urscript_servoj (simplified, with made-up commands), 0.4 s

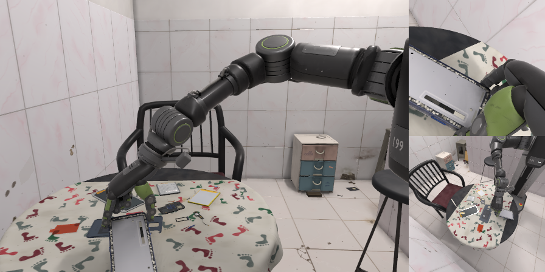R joints 105 40 52 87 -97 -32 34, 590 -98 63, -4 -3 -100, 94 35 -4, 50, tips 16 8 113, 17 98 110, 6 50 61, -12 47 56, -25 44 52. Torso joints 586. Camera 399 429 383, 6 -96 -26, -100 -6 -1
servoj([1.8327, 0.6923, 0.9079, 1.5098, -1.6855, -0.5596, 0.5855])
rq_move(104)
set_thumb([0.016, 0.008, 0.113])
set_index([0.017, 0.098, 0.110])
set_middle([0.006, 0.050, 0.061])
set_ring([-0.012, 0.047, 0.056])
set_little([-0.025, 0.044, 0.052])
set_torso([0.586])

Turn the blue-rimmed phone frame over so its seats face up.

servoj([2.0107, 0.5057, 0.8425, 1.6717, -2.0148, -0.8540, 0.9540])
rq_move(149)
set_thumb([0.017, 0.020, 0.113])
set_index([0.017, 0.090, 0.112])
